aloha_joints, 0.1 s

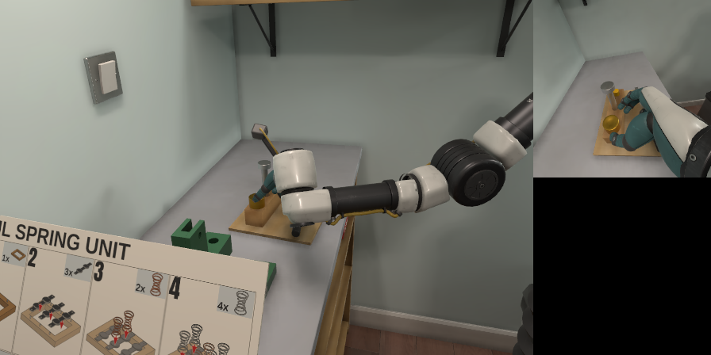R joints 39 7 52 -50 -91 150, 559 -463 93, 46 -53 -71, -76 -66 0, 48, tips 15 16 124, 23 78 125, 6 78 125, -10 40 66, -21 39 60. Torso joints 374. Base. Camera 719 360 518, -18 -89 -42, -98 21 -4
[0.676, 0.120, 0.907, -0.877, -1.590, 2.623, 0.50, 0.015, 0.016, 0.124, 0.023, 0.078, 0.125, 0.006, 0.078, 0.125, -0.010, 0.040, 0.066, -0.021, 0.039, 0.060, 0.374, 0.000, 0.000, 0.000]

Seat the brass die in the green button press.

[0.718, 0.132, 0.789, -0.870, -1.530, 2.673, 0.50, 0.015, 0.015, 0.124, 0.023, 0.078, 0.125, 0.006, 0.078, 0.125, -0.010, 0.040, 0.066, -0.021, 0.039, 0.060, 0.374, 0.000, 0.000, 0.000]
